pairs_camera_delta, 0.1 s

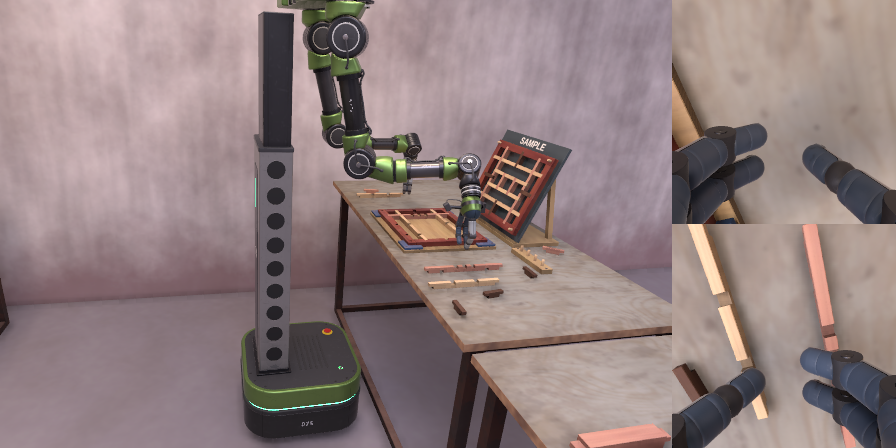R 410 58 1534, -6 94 34, -7 -34 94, 22, tips 0 -21 145, 12 19 146, -12 19 146. L 328 -159 2229, -5 94 34, 15 -32 93, 23, tips 0 21 145, 12 -19 146, -12 -20 147. Base. Camera 677, 5 -94 -34

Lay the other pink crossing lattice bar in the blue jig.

R: position x=+57 y=+19 z=+60 rotation rx=+1.0 ry=-6.0 rz=-2.4 grip=+1 thumb thumb_x=+0 thumb_y=+0 thumb_z=+0 index index_x=+0 index_y=+0 index_z=+0 middle middle_x=+0 middle_y=+0 middle_z=+0 | L: position x=-5 y=-3 z=+10 rotation rx=+0.6 ry=+1.5 rz=+0.3 grip=+1 thumb thumb_x=+0 thumb_y=+0 thumb_z=+0 middle middle_x=+0 middle_y=+1 middle_z=+0 | base forward=+0 left=+0 turn_left=+0.0
